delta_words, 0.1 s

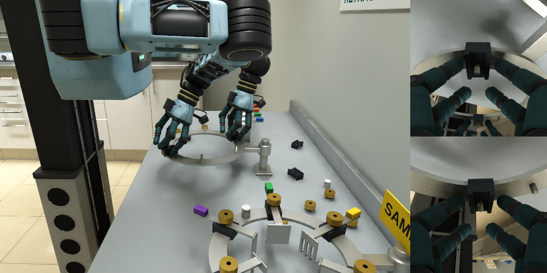R -116 336 736, -46 84 -27, 48 -2 -88, 36, tips 19 -24 131, 19 28 131, -19 17 129, -19 -17 129. L 78 339 835, -32 94 -16, 46 1 -89, 34, tips 18 26 131, 19 -25 131, -19 -17 129, -19 16 129. Base. Camera 452, 0 39 92, 100 0 0

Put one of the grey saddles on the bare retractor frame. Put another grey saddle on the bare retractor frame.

R right 0 open 3t500495500i500497500m500507501r500493501 L right 0 open 1t500499501i500499500m500493502r500507502 B500500500
